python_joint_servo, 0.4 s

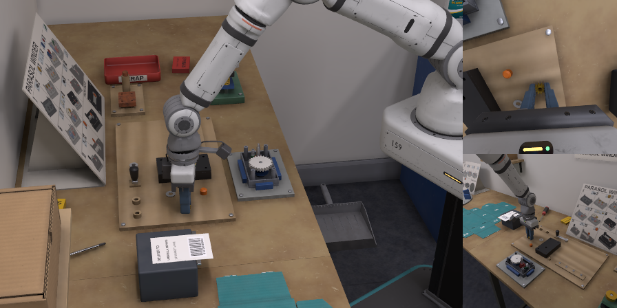R joints 26 55 91 0 34 11, 587 -257 12, -1 0 -100, 61 80 0, 18. Torso joints 525. Base. Camera 1316 889 1020, -50 -67 -54, -80 60 0
arm.servo_j([0.454, 0.964, 1.585, 0.001, 0.598, 0.196])
arm.gripper.move(0.018)
torso.move(0.525)
base.move(0.000, 0.000, 0.000)

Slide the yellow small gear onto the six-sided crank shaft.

arm.servo_j([0.455, 0.936, 1.597, -0.001, 0.616, 0.149])
arm.gripper.move(0.014)
